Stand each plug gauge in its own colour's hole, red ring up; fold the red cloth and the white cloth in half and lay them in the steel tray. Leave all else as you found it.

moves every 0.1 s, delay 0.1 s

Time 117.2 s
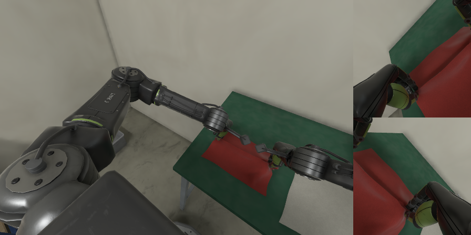C547 R593636314507600498546498589000t516534624i521549625m504547626r488547622l472549610e618555235 L548635345496600506434501425000t516462623i521447625m504451626r487453622l472451609e462568345

hold
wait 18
R500483499 L499484499
R500467498 L499469499
R499461497 L500463498
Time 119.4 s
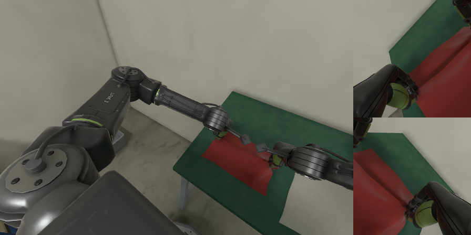C547 R593634314507600498546498589000t516534624i521549625m504547626r488547622l472549610e618554234 L548633345496600506433501425000t516462623i521447625m504451626r487453622l472451609e461567344

R498462496501501500500e501477492 L499464497500500499500
R498462494503502500500e501478490 L499463495501500497500
R498461492505503500500e503482485 L499462494502500495500
R498460488508505499500e503485483 L500460491503500493500
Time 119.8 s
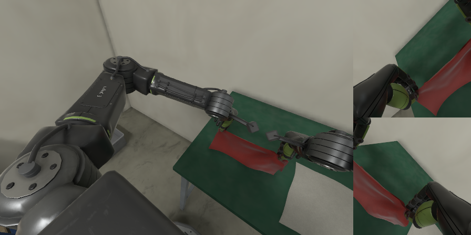C547 R593617312507600501547496588000t516534624i521549625m504547626r488547622l472549610e619544230 L548617344498600506434504425000t516462623i521447625m504451626r487453622l472451609e459560345

R496462485509506499500e504487481 L500463489504500492500
R497476490506504500500e502492489 L500477491503500494500
R499492496 L499492497
hold
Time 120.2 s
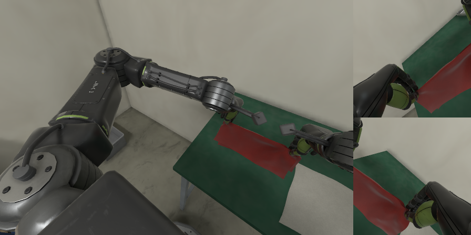C547 R592603308508599511553486584000t516534624i521549625m504547626r488547622l472549610e620539223 L549603341508599511434514426000t516462623i521447625m504451626r487453622l472451609e456555345

R500500501 L500500501
hold
hold
L499498497
